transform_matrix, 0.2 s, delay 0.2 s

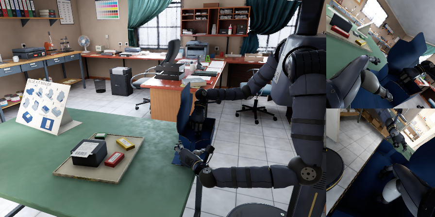R 458 -50 837, 1 0 -100, -4 100 0, 51, tips 16 12 124, 24 78 125, 6 78 125, -10 40 66, -21 39 59. L 447 187 884, 5 -99 -16, -99 -3 -12, 96, tips 15 13 123, 24 -106 124, 7 -106 125, -10 -41 66, -21 -40 59. Base. Camera 258 1043 1425, 33 -87 -37, -94 -35 -1
right matrix: -0.999 -0.036 0.007 0.458 -0.036 0.999 -0.001 -0.050 -0.007 -0.001 -1.000 0.837; gripper: 0.051; thumb: 0.016 0.012 0.124; index: 0.024 0.078 0.125; middle: 0.006 0.078 0.125; ring: -0.010 0.040 0.066; little: -0.021 0.039 0.059
left matrix: -0.118 -0.992 0.049 0.447 -0.162 -0.030 -0.986 0.187 0.980 -0.125 -0.157 0.884; gripper: 0.096; thumb: 0.015 0.013 0.123; index: 0.024 -0.106 0.124; middle: 0.007 -0.106 0.125; ring: -0.010 -0.041 0.066; little: -0.021 -0.040 0.059
base: 0.000 0.000 0.000

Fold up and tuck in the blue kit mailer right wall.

right matrix: -0.999 -0.035 0.001 0.458 -0.035 0.999 -0.003 -0.053 -0.001 -0.003 -1.000 0.825; gripper: 0.049; thumb: 0.014 0.017 0.125; index: 0.024 0.080 0.126; middle: 0.006 0.080 0.125; little: -0.021 0.040 0.059
left matrix: -0.116 -0.992 0.049 0.450 -0.161 -0.030 -0.986 0.176 0.980 -0.122 -0.157 0.881
